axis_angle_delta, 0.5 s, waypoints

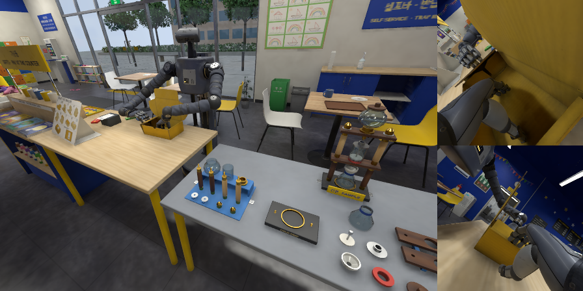R 461 -212 842, -4 73 -69, -5 68 73, 58, tips 15 12 124, 21 84 125, 4 85 125, -12 82 122, -28 83 109. L 466 -4 795, -7 -2 -100, 24 97 -4, 96, tips 15 11 123, 21 -101 126, 4 -102 124, -13 -102 121, -28 -100 104. Base. Camera 1358 949 1394, -75 -43 -51, -47 88 -4

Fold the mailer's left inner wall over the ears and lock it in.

right position: -0.3 0.7 0.4; rotation: 0.77 0.51 0.38 1.1; gripper: 5.2; thumb: 0.0 0.3 0.0; index: 0.0 -0.4 0.1; middle: 0.0 0.0 0.0; ring: 0.0 -0.3 0.0; little: 0.0 -0.3 0.0
left position: 0.0 0.2 -1.1; rotation: -0.16 0.98 -0.07 0.9; gripper: 8.1; thumb: 0.0 -0.8 0.2; index: 0.0 0.2 0.1; middle: 0.0 0.0 0.0; ring: 0.0 0.0 0.0; little: 0.0 -0.1 0.0
base: 0.0 0.0 0.0
